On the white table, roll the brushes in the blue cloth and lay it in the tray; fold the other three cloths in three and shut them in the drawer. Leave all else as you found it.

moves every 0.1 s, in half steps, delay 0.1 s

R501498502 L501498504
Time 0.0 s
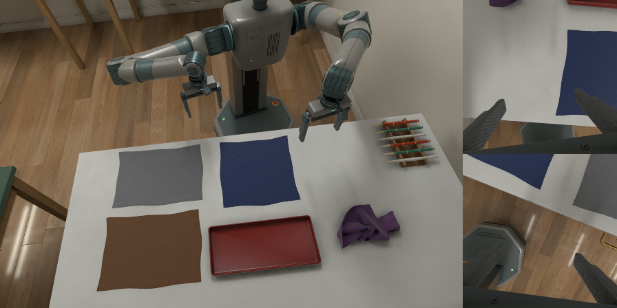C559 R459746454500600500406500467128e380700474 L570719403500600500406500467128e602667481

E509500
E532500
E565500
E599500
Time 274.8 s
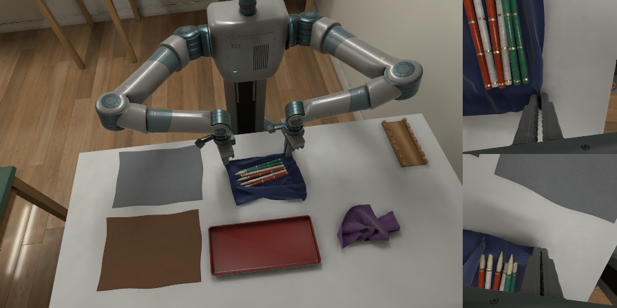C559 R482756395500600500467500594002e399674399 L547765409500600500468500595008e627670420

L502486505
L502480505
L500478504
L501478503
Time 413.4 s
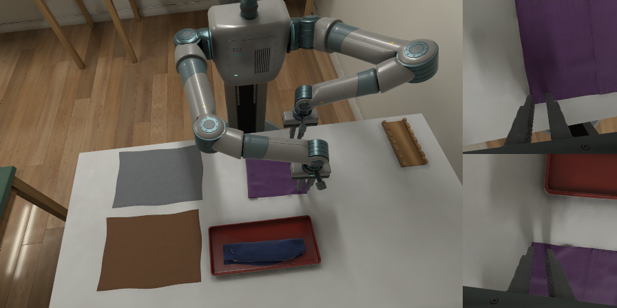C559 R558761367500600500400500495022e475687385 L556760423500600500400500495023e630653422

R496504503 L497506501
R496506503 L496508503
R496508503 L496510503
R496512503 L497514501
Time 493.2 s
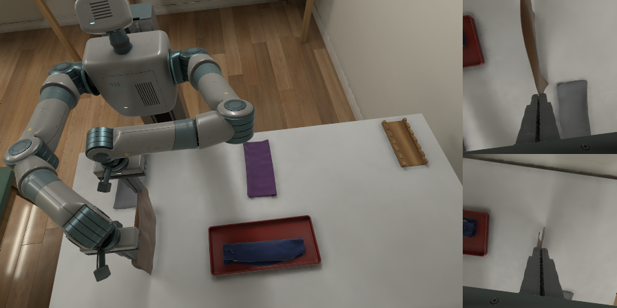C559 R422707296500600499400500490002e357659349 L417707347500600500401500490003e497652372

R492478554502500501500 L494478552
R494484554e471486501 L494486554
R493488556e468478502 L493490556
R492492560e464480503 L492492560
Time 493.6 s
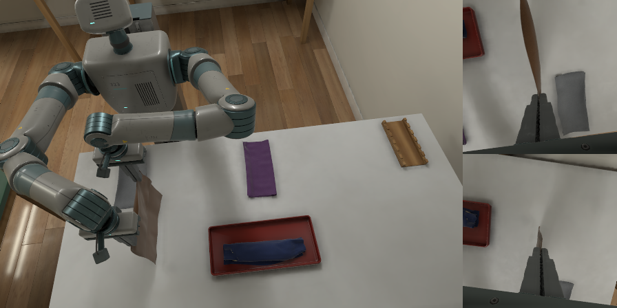C559 R421704305500600499400500490002e351657349 L416704355500600500401500490003e498649373

R491494564 L493494564
R490496568 L493496566
R492496568 L493496566
R492496568 L493496566
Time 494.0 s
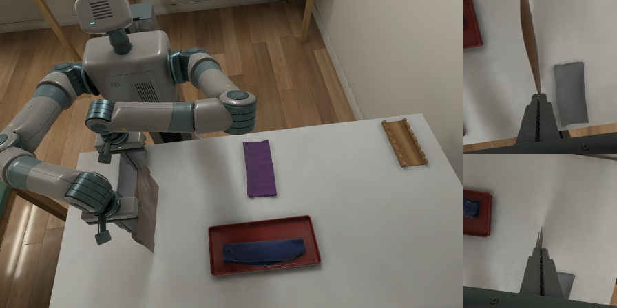C559 R420704315500600499400500490002e344654349 L415704365500600500401500490003e498647375

R493496566 L493496566
R492496562 L492496562
R493498556 L493498556
R494498548 L494498546e498484506
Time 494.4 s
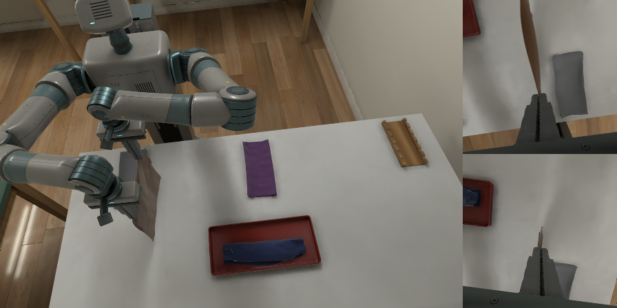C559 R419703324500600499400500490002e339654349 L414703375500600500401500490003e498644376

R494498538 L496498538e498486506
R495498526 L497498526e499492504
hold
hold
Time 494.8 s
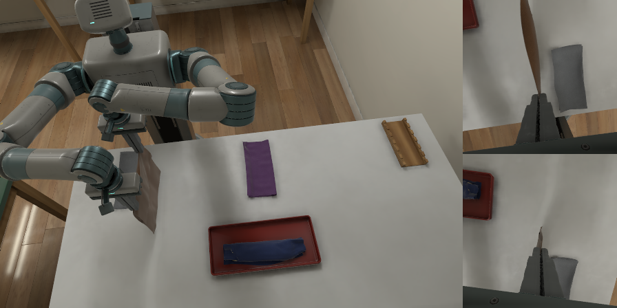C559 R418703329500600500400500490002e338653349 L413703380500600500401500490003e497642377

hold
hold
hold
B492500500
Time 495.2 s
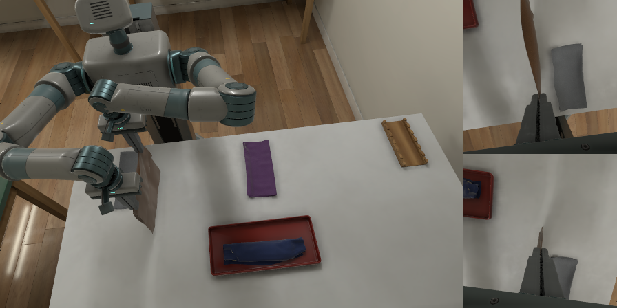C559 R418703329500600500400500490002e338653349 L413703380500600500401500490003e497642377

B478500500
B462500500
B451500500
B446500500
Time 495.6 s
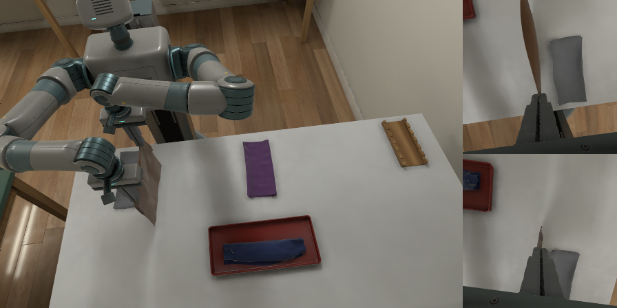C559 R417703343500600500400500490002e336653363 L412703393500600501401500490003e496641391

L499498504498500499500 B449500500
B460500500
B475500500
hold
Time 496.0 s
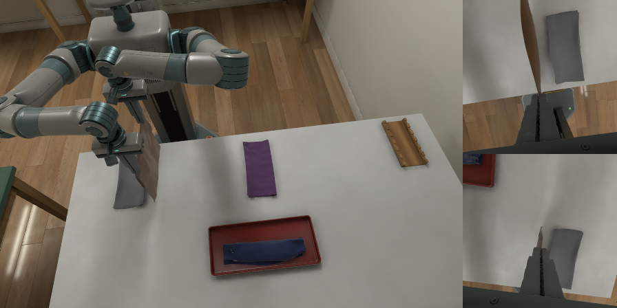C559 R415703361500600500400500490002e334654380 L410703412500600499400500490003e494642408

hold
hold
hold
hold
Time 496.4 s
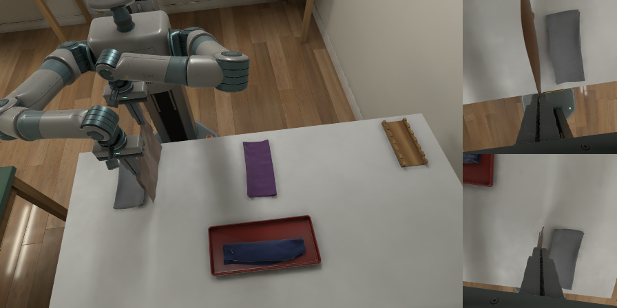C559 R415704359500600501400500490002e334654380 L410704410500600500401500490003e494642408

hold
hold
hold
hold
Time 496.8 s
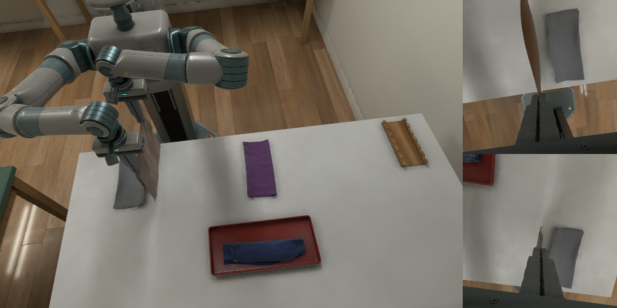C559 R415703360500600500400500490002e334653380 L410703411500600500400500490003e494642408

hold
hold
L499498504
hold
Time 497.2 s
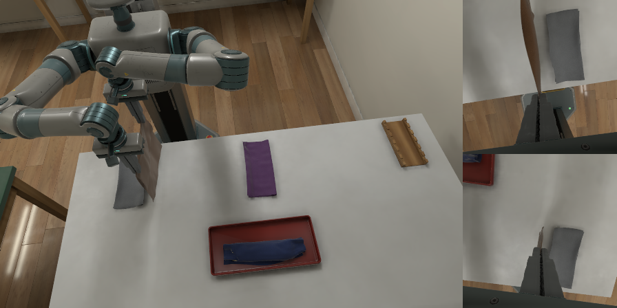C559 R415703360500600500400500490002e334653380 L410703411500600500401500490003e494642408

hold
R499506502 L499506502
R499512502 L499512502
R501520502 L501518502
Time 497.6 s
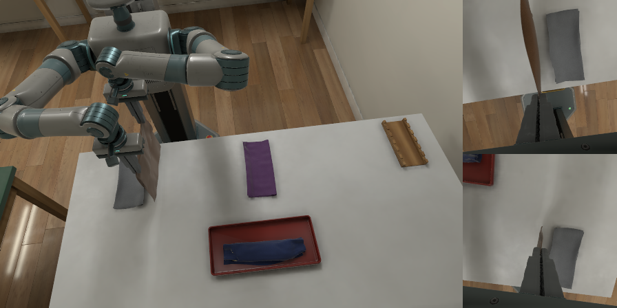C559 R415704360500600500400500490002e334653380 L410704411500600500401500490003e494642408

R501522502 L501522502
R503526503 L501526502
R503526503 L503526503
R508526502 L505526503
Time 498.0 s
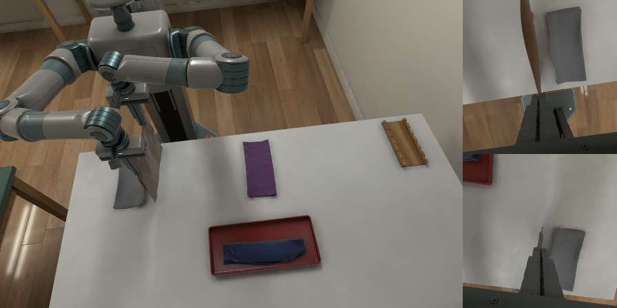C559 R415708360500600500400500490002e334656379 L410708411500600500401500490003e494644407

R512526503 L510526503
R517526505 L517526505
R522526504 L524526504
R526526505 L528526505
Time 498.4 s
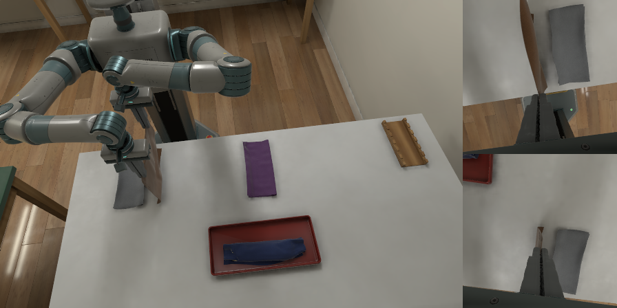C559 R418713360500600500400500490002e336659378 L412713411500600500401500490003e497647406

R530526506 L530528506
R531528506 L530530506
R531532506 L531532506
R533534507 L533532507
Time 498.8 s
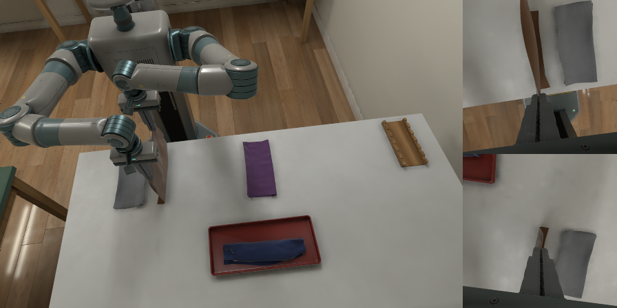C559 R423717361500600500400500490002e340661378 L417718411500600500400500490003e501651407

R534534505 L536534505
R538534506 L536536505
R538536506 L538536506
R538536506 L537536508
